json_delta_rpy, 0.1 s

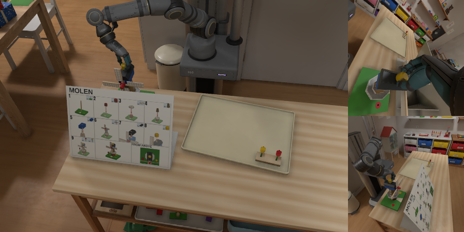R 409 -289 240, 0 0 -100, 53 85 0, 21, tips 13 22 105, 20 56 106, 6 56 105. Base. Camera 1363 127 1055, -65 -15 -75, -17 98 -5

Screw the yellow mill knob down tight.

{"arm": {"rotation": {"roll": 0.0, "pitch": 0.0, "yaw": -0.7}, "grip": 0.06, "thumb": {"thumb_x": 0.0, "thumb_y": 1.7, "thumb_z": -0.5}, "index": {"index_x": -0.3, "index_y": -1.4, "index_z": -0.1}, "middle": {"middle_x": 0.0, "middle_y": -1.0, "middle_z": -0.3}}}
